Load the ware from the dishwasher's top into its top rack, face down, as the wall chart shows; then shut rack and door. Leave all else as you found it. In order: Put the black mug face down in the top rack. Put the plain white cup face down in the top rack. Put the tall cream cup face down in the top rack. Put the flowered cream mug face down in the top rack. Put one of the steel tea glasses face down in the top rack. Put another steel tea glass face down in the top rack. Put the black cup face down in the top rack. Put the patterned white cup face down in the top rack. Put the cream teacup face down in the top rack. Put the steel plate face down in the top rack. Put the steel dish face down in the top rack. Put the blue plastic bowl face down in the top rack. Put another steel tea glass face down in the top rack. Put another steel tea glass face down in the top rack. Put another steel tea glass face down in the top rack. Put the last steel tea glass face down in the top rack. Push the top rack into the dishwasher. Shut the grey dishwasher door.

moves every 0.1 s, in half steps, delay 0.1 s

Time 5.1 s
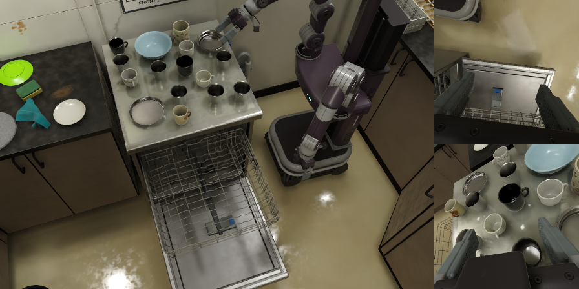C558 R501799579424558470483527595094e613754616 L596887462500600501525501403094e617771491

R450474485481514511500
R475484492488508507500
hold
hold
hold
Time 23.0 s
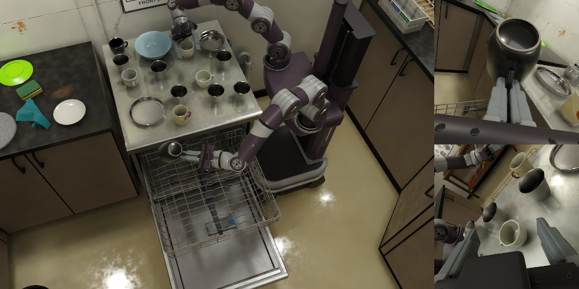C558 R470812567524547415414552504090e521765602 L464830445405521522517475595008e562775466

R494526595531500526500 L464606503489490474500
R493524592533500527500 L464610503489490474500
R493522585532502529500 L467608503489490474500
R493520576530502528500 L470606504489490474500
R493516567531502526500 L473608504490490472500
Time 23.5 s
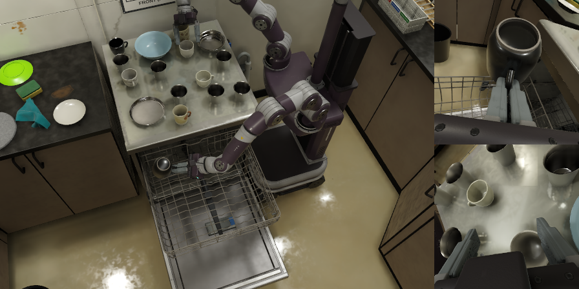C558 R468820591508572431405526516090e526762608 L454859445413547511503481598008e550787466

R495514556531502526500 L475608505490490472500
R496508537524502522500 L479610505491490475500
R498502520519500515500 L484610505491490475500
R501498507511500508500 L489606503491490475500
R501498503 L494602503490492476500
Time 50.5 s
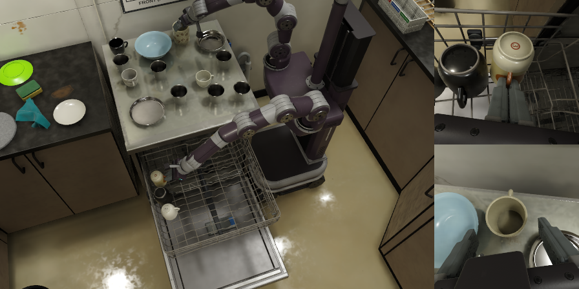C558 R463816617463579550581501559094e551751590 L441909461438579502496494600006e530823477

L503496499500500500500
hold
hold
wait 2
R503500499
R504500497 L503498499
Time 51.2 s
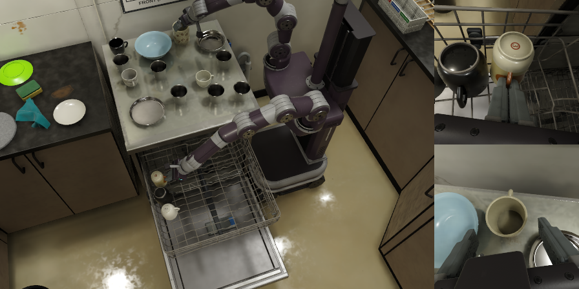C558 R463816617463579550581501559094e551751590 L441909461438579502496494600006e530823477

Re489484499
Re488482501
Re488484501
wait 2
R494514511 L499514502500500500500
R487530520500498500500 L500530504499502497500
R481540526498496499500 L502538505
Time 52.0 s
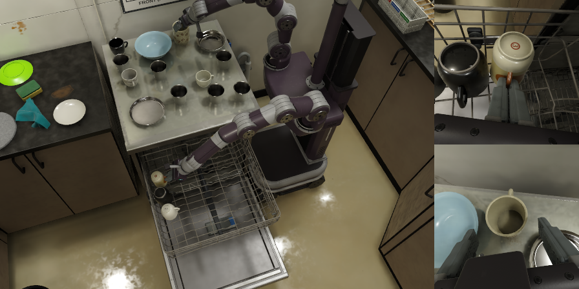C558 R462817618463578550581501559094e550751590 L441910461438579502496494600006e530824477

R483536527500496500500 L502530501
R488530523500496500500 L504524500
R490524518500496500500 L504518500
R492520514
R493516512502498501500
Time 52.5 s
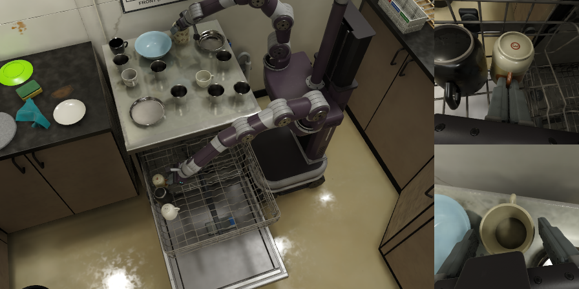C558 R458827624462579548578500562094e544755592 L441919462439579502497495600006e530832477

R496510507 L504502500
hold
hold
R501498498500500500460 L506502501498500499520
R501498498500500500460
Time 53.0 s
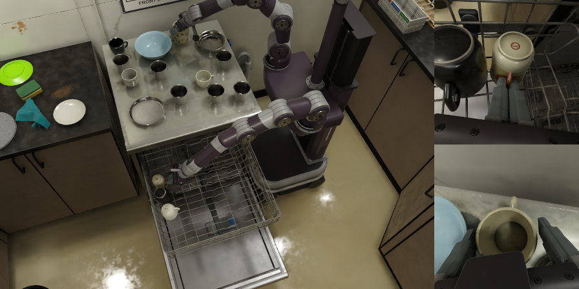C558 R456829626462579548578500563094e542756593 L441919462439579503497494600006e530833477

R503498499500500500460
R503498499499500502490
R503498499500500500490
R502498501500500500490
L503494499
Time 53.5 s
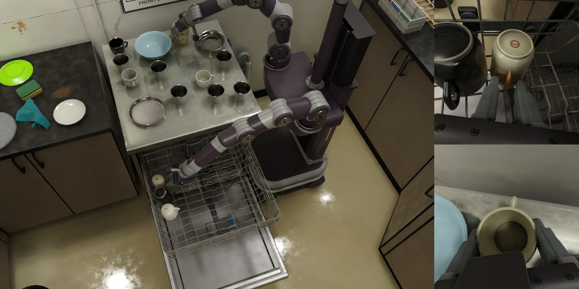C558 R456829626462579548578500563078e542756593 L441920462439579502497495600026e530832477

L514480499
R503494499 L528464499503500499500
R503476499 L541450500507498499500
R503452499500498500500 L550442500514496496504
R501436498504490502500 L561434497523496492500
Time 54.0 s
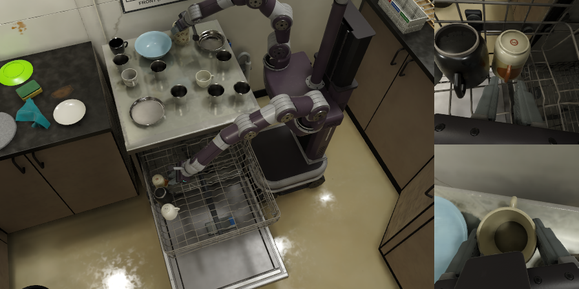C558 R456828626462579548578500563078e543755593 L446913462439579503496493600026e532824476

R498432495510480503500 L568430491531494489500
R496434491514472503500 L570428488536494488500
R492438485516466504500 L571430486538494489500
R491444479518464505500 L570430483540494490500
R491450475518466505500 L569432483539496491500
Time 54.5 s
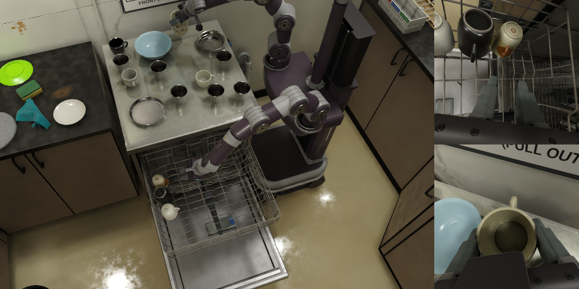C558 R455812624451574546564495577078e550751592 L463895460444580521489467594030e541802469

R491454470518466505500 L568428480541496492500
R492456468518464505500 L568426480540496494500
R492460464518464505500 L568422480541496495500
R494464460517466507500 L567420482540498497500
R493470458517466507500 L565416481539498499500
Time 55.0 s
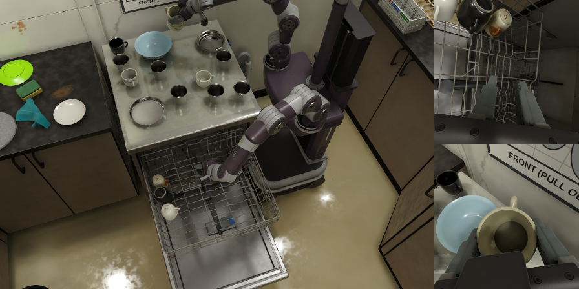C558 R452800616434564538536483592078e558748591 L480876455446570546483437576030e553790460

R493472455515466506500 L565414481540496501500
R493474453515466506500 L561412483539498503500
R494476449517464507500 L559410484540498506500
R495478447517466507500 L554408488540498506500
R497478446516466509500 L552408492539498508500
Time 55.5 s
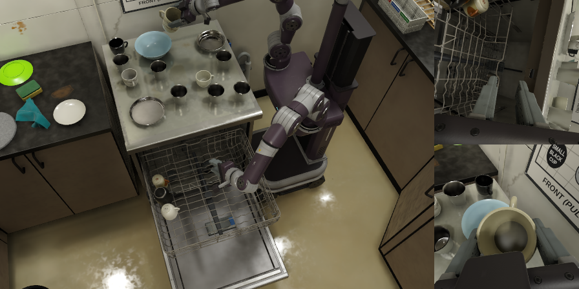C558 R450794603420555523506470595078e564747590 L497854450442549565483415549030e565782453

R497482442516464509500 L546406495538498509500
R498486440516466509500 L540408501539498512500
R500488436518466510500 L530408507538498514500
R502492433518466510500 L521414516537498516500
R503492431515464510500 L506420526536496517500
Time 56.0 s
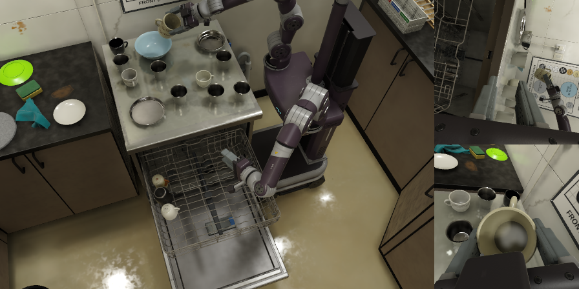C558 R449790587412547504480455587078e567746590 L508830449437520575491402518030e573777451

R504496429515464510500 L492434536534496516500
R505498428515466510500 L481454540526498514500
R507500424514466512500 L478472536519498510500
R511502422514466512500 L487486520511500506500
R513504421514464512500 L496494507
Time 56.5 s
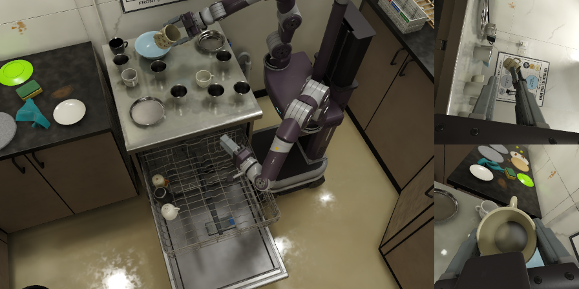C558 R450789567410539481459441569078e567745589 L505816458433492574503400492030e573774455

R516506420513464514500
R516508420513466514500
R518508421512466516500
R519510419512464516500
R520512422512466516500
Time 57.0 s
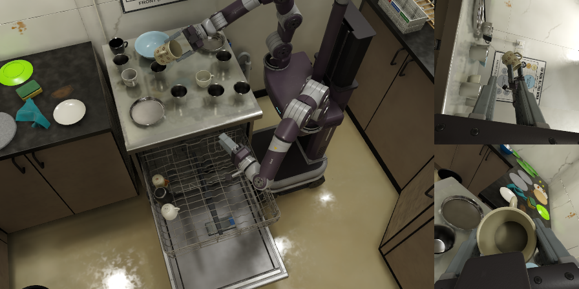C558 R454791545416532457449427546078e564746588 L504815458434490574504401490030e572774455

R521512423512466516500
R524514422509466516500e474504486
R527516426509466516500e470504484
R527518426508466518500e468508483
R527518428508466518500e468512483
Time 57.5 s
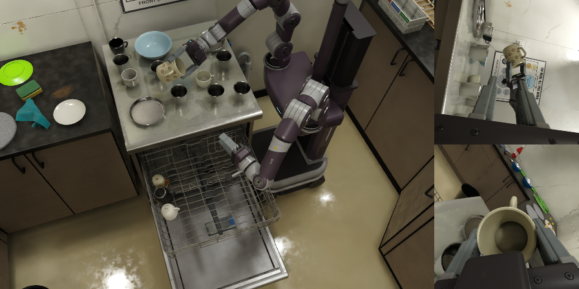C558 R460795524429526435450416521078e558748584 L504815458434490574504401490030e572774455

R528516431508466518500e469514481
R530516432508464518500e468516480
R528518436508466518500e466516479
R529520438508466518500e465516476
R530518441506466519500e465518476
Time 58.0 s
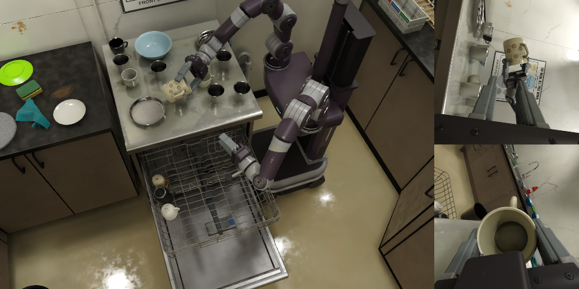C558 R467801505449522417461408499078e550751579 L504815458434490574504401490030e572774455

R530518444506466519500e465520476
R531518446506466519500e465522476
R529518450506466519500e465522476
R529518454504466518500e466524475
R528516456503466520500e466524475
